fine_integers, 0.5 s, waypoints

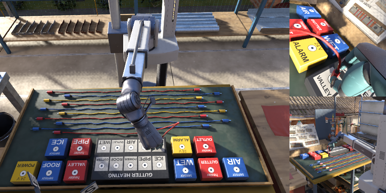R 750 14 79, -10 21 -97, 88 47 0, 0, tips 17 41 119, 17 64 123, 7 32 69, -8 29 64, -17 31 56. Base. Camera 1138 -62 849, -64 4 -77, 7 100 0
75004,1437,7863,-15179,-25172,-1816,0,1718,4087,11907,1689,6421,12267,667,3199,6939,-780,2893,6371,-1711,3081,5611,0,0,0

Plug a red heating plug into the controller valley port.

75038,1189,7197,-14683,-24385,-2627,0,2006,7189,9906,2243,2708,10560,667,3299,7089,-781,2828,6309,-1626,3080,5751,5,-1,0
